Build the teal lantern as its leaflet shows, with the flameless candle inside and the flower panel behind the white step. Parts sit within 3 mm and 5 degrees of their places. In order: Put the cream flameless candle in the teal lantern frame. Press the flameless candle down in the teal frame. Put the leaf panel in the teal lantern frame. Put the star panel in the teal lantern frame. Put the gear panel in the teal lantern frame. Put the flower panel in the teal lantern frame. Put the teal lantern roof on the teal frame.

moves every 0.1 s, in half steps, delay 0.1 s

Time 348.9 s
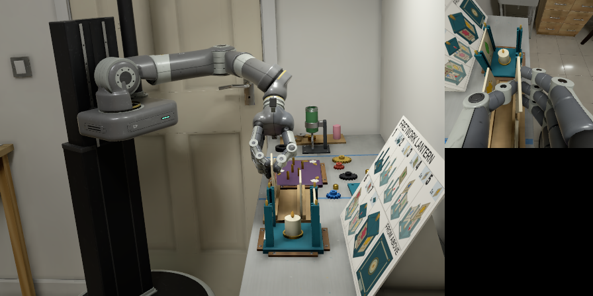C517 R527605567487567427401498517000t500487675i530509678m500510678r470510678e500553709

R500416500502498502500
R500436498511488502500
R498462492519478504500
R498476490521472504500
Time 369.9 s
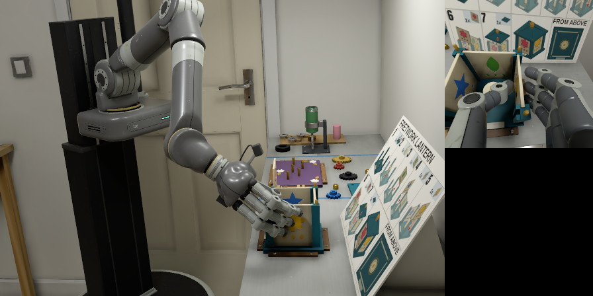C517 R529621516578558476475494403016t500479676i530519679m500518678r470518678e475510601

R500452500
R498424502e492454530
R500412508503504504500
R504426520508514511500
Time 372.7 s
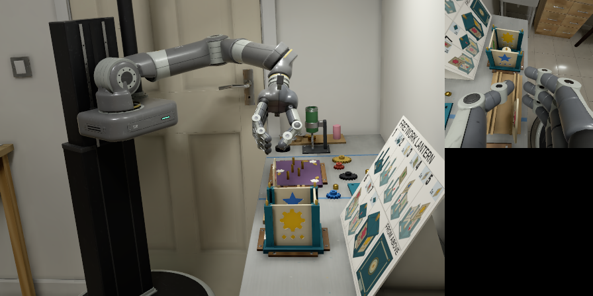C517 R531596580482567428402491516016t500479676i530518679m500519678r470518678e495549716

R500524551494508501500
R499528537
R500526520
R501516506
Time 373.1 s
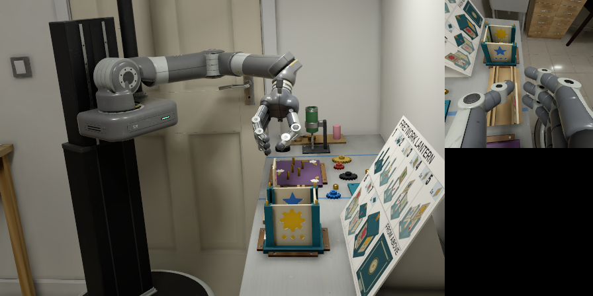C517 R531600590477562425403493524016t500479676i530518679m500519678r470518678e491559723

hold
hold
hold
R498516500504500499500
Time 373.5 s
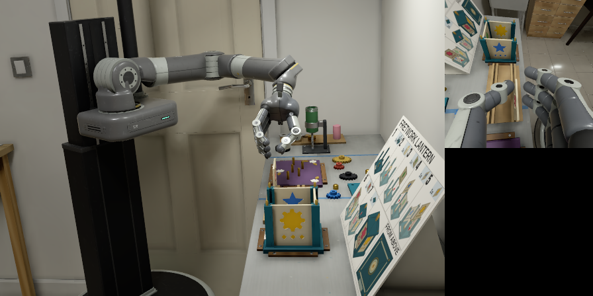C517 R531602591476562425403492524016t500479676i530518679m500519678r470518678e490560723

R498532500508500498500
R498546498
R500558500
R500558500
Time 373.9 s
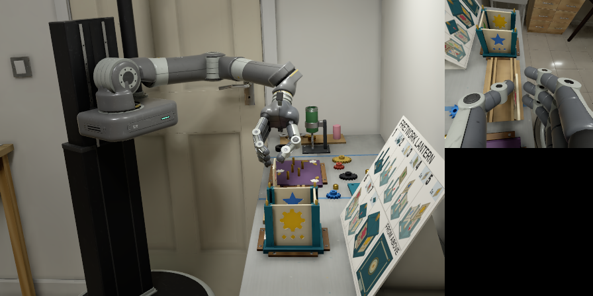C517 R531610591476565428403492524016t500479676i530518679m500519678r470518678e491561722

R500548500t500504500i500495500m500495500r500497501
R498532500t500505500i500494500r500496501
R498520502t500505500i500494500m500494500r500495500
R500510500t500505500i500494500m500494500r500494500
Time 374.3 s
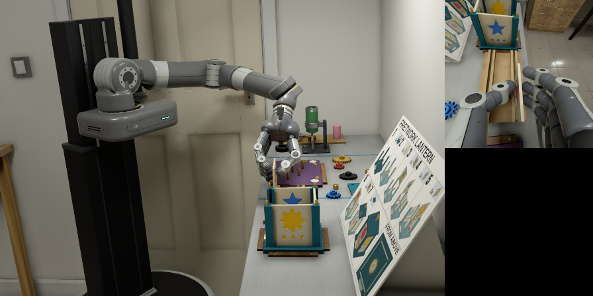C517 R531620591476565428403492524009t500483676i530514679m500515678r470516679e491568722

Rt500505500i500494500m500494500r500494500
Rt500505500m500494500r500494500
Rt500504498i500497498m500498498r500498498
Rt500513494i500493497m500494497r500494497
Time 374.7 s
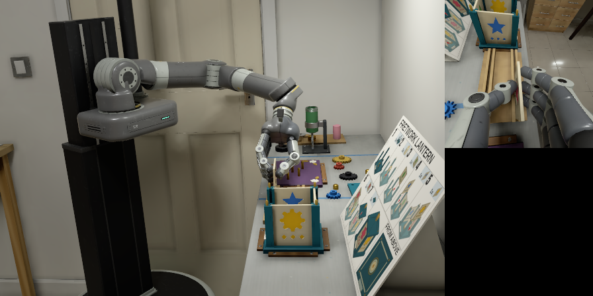C517 R531620591477565428403492524002t500485677i530510679m500510679r470511679e491568722

R500498500t500520490i500489495m500490495r500490495
R500494500t500522488i500488494m500488495r500488495
R500486500t500522489i500487494m500488495
R500470500
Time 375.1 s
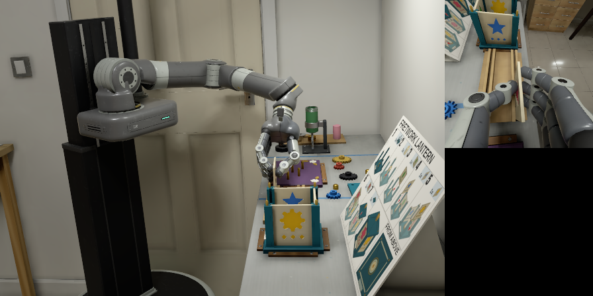C517 R531619591477565428403492524000t500487675i530509678m500510678r470510678e491567722

R498458500
R498460500r500488495
R500470500
R500484498
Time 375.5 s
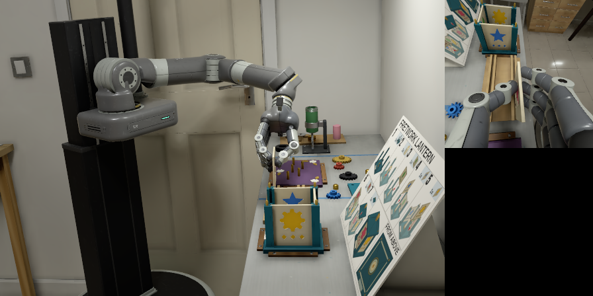C517 R531611591477565428403492524000t500487675i530509678m500510678r470510678e491563722

hold
hold
hold
R500480500
R500454500
